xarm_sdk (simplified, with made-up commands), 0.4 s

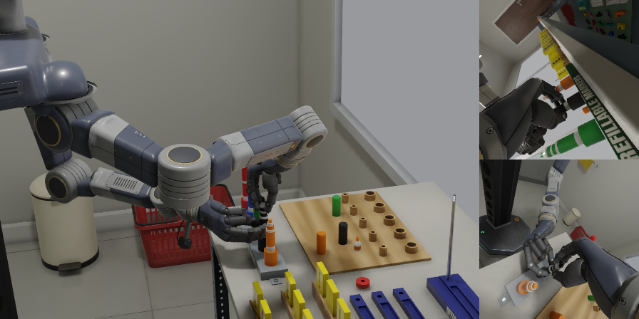R 464 -291 125, 0 -1 -100, -27 96 -1, 7, tips 15 36 124, 24 58 125, 6 59 125, -10 40 63, -21 39 56. L 458 -287 72, 93 -35 -6, 35 94 0, 12, tips 15 -32 124, 24 -59 125, 7 -60 126, -10 -43 56, -22 -41 51. Base. Camera -190 -1640 905, 37 83 -41, 91 -42 -4
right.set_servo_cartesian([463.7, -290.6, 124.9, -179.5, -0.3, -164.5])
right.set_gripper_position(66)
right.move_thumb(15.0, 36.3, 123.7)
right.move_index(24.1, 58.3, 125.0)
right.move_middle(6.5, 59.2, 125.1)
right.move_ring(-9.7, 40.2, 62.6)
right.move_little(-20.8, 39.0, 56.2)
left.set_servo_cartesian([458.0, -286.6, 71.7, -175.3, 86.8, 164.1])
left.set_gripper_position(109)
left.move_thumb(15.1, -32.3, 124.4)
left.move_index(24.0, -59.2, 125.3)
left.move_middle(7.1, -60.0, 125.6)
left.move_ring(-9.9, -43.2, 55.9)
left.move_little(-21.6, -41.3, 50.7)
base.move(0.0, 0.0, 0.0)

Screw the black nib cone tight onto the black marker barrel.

right.set_servo_cartesian([461.0, -290.8, 125.0, -179.8, 0.1, -214.7])
right.set_gripper_position(0)
right.move_thumb(16.2, 46.8, 120.4)
right.move_index(22.9, 53.1, 123.4)
right.move_middle(6.1, 52.7, 122.6)
right.move_ring(-9.6, 40.2, 58.7)
right.move_little(-20.7, 39.3, 53.6)
left.set_servo_cartesian([457.7, -286.2, 71.6, -176.0, 86.8, 163.6])
left.set_gripper_position(0)
left.move_thumb(17.1, -51.6, 117.4)
left.move_index(22.0, -48.3, 121.3)
left.move_middle(6.1, -51.0, 121.6)
left.move_ring(-10.1, -43.4, 55.7)
left.move_little(-21.2, -41.3, 50.7)
base.move(0.1, 0.0, 0.0)
